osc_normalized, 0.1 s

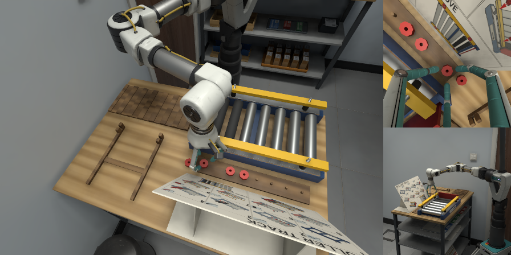R 440 -624 49, 0 0 -100, -67 -74 0, 45, tips 0 -29 200, 25 15 199, -25 15 200. Base. Camera 669 -819 683, -47 33 -82, 65 75 -7

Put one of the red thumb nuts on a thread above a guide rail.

[-0.002, -0.001, -0.042, 0.000, 0.000, 0.000, 0.48, 0.000, 0.000, 0.000, 0.000, 0.000, 0.000, 0.000, 0.000, 0.000, 0.000, 0.000, 0.000]
